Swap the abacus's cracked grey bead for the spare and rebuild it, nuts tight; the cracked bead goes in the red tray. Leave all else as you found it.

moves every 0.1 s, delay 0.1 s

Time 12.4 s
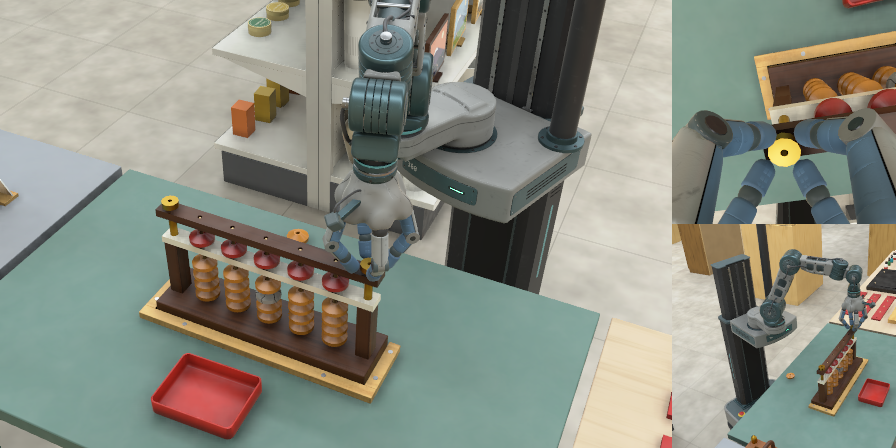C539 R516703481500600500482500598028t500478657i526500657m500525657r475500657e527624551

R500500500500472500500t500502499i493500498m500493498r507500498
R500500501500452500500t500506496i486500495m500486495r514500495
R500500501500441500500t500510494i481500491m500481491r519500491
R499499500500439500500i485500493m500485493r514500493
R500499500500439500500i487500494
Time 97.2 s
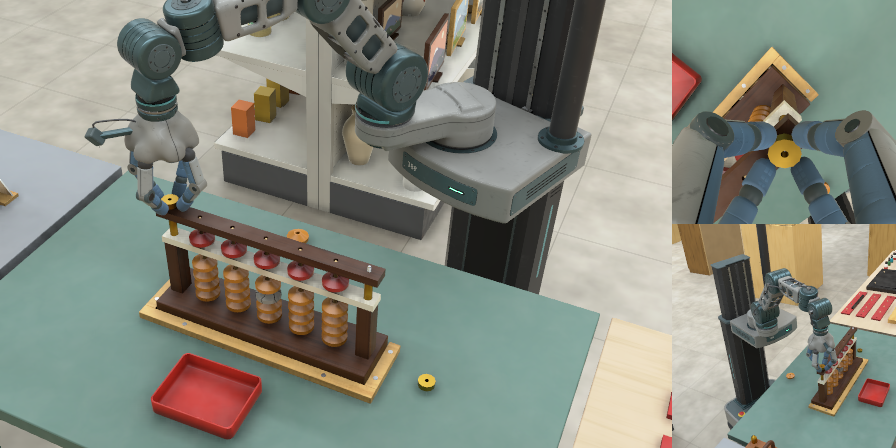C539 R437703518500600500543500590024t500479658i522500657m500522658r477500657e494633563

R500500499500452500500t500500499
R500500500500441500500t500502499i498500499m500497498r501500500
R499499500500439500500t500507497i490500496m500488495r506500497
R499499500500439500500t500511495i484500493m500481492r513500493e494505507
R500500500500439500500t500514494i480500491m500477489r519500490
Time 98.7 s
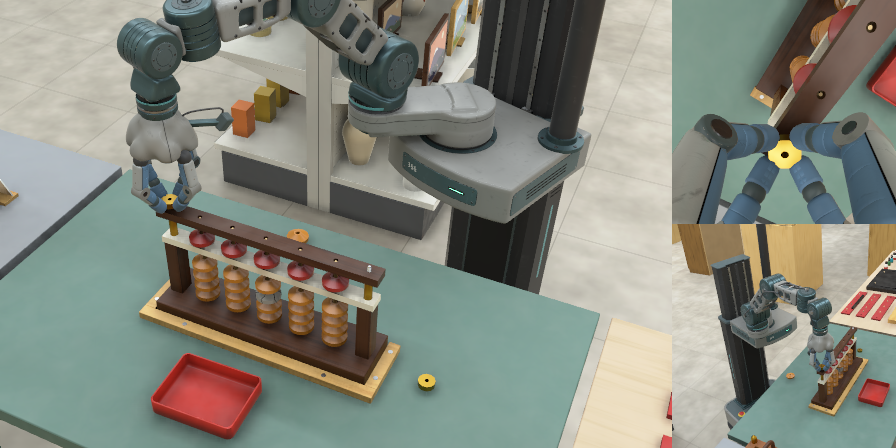C539 R437703519500600500448500415020t500481657i520500657m500520658r481500657e490637568

R500499498500439500500
R501499499500439500500
R501499499500439500500m499478489
R501499499500439500500m499478489
R501499499500439500500m498478489
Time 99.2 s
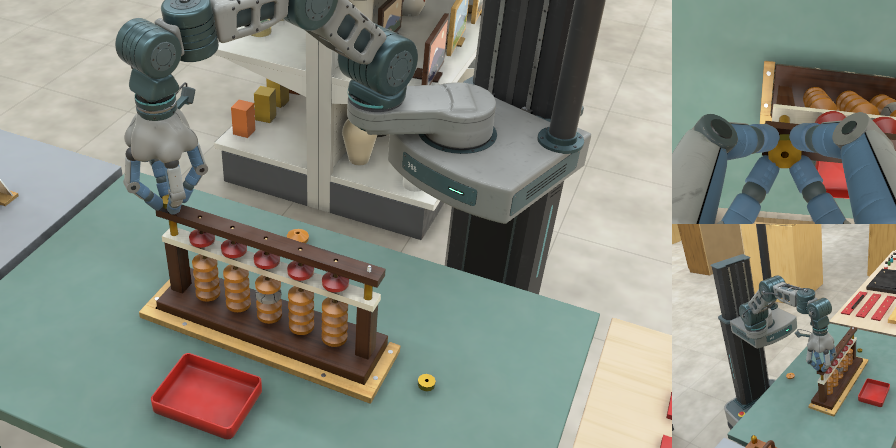C539 R437703519500600500554500416020t500481657i520500657m500520658r481500657e489639569

R501499499500439500500m498478489
R501499499500439500500m498478489
R501499499500439500500m498478489
R501499499499439500500m498478489
R501499500499443500500m498478489
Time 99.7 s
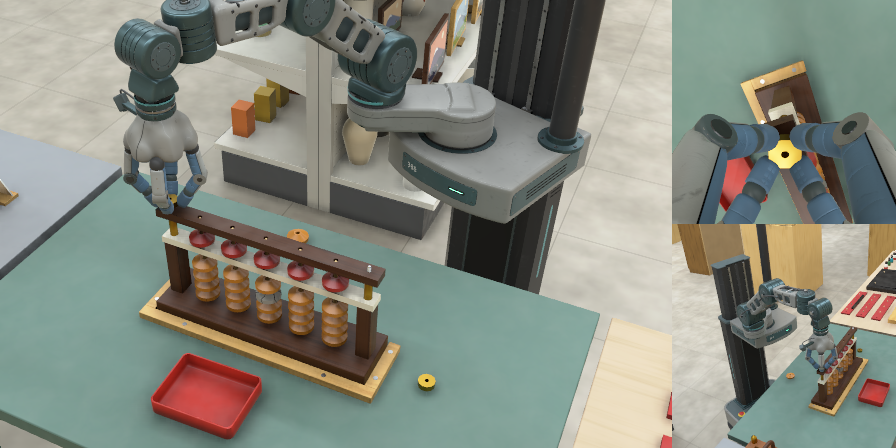C539 R437703518501600500599499511020t500481657i520500657m500520658r481500657e487642569

R501499500500463501500m498478488
Rm498478488
Rm498478488
Rm498478488
Rt500510495i487500494m498483492r512500494
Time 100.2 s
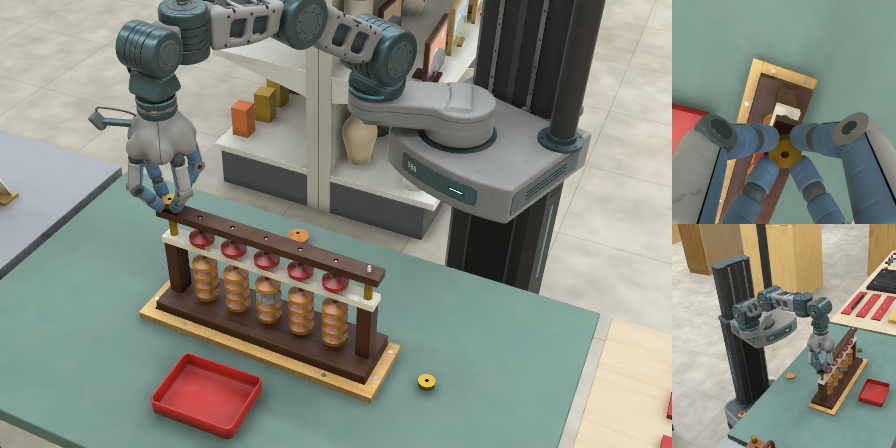C539 R437703518500600500579500561020t500481657i520500657m500520658r481500657e485648571

R501499500500502500500t500503498i495500498m499494497r504500498
R500499500500504500500t500499500i501500500m500501500r499500500
R500500500500505500500t500497500i503500500m500503500r497500500
R501500500500508500500t500495500i505500500m500505500r495500500
R500500500500527500500t500491500i509500500m500508499r491500500
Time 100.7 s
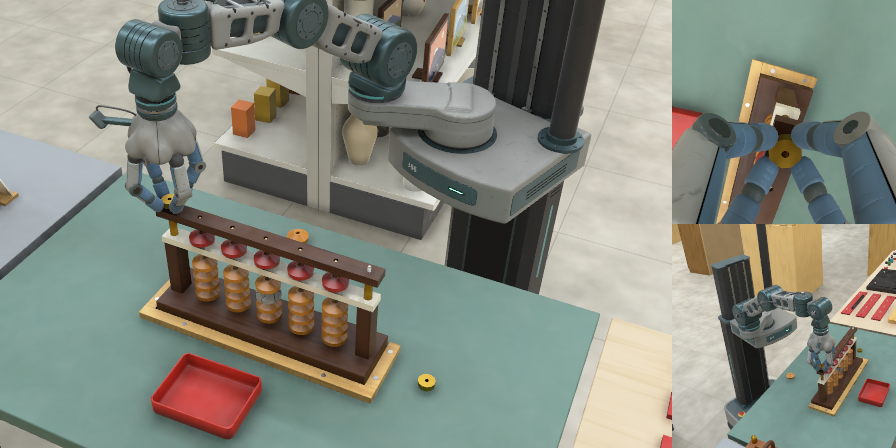C539 R437703518500600500582500558024t500479658i523500658m500522659r479500657e485648571

R500500500500548500500t500493500i507500500m500506499r494500500
R500500500500558500500t500496500i503500500
R501499500500559500500m500501500r499500500e508478496
R500500500500559500500
R501500500500559500500i499500500
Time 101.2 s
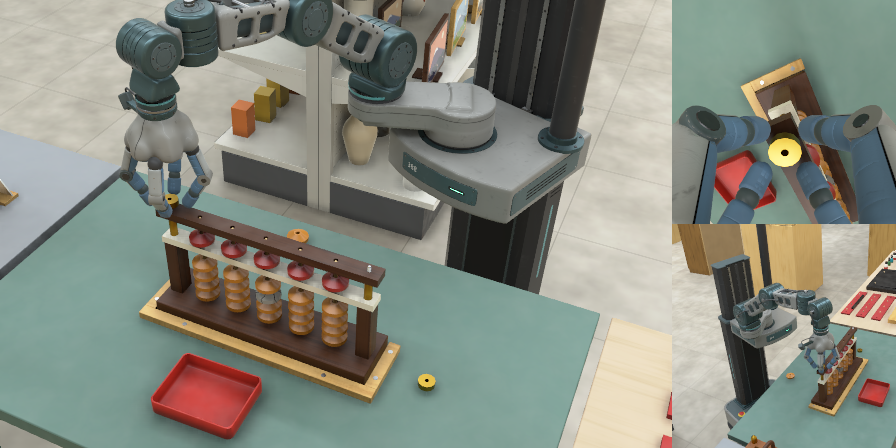C539 R437703518500600500598500481039t500471658i529500658m500529658r472500657e487644570

R500500500500560500500m500499500e503494499
R500499500500560500500
R500500500500560500500
R500500500500560500500
R500500501500559500500
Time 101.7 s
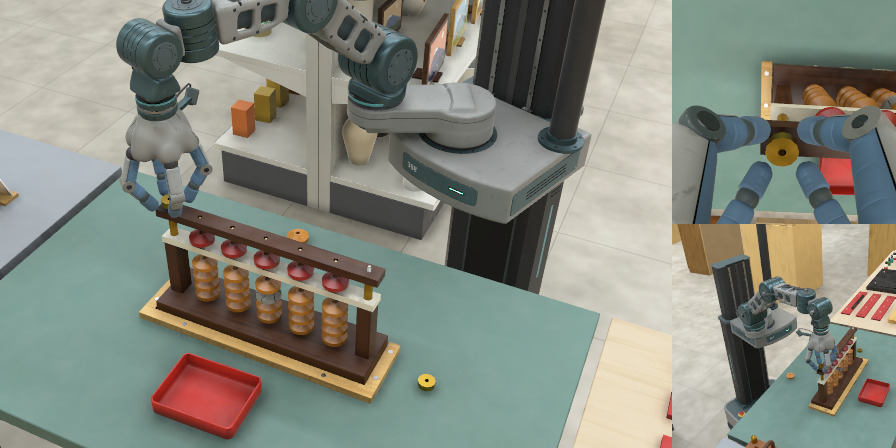C539 R437703518500600500528500404038t500471658i529500658m500528658r472500657e488640569

R500500500500559500500e500499499
R500500500500560500500
R500500500500560500500
R500500499500559500500
R500500499500559500500
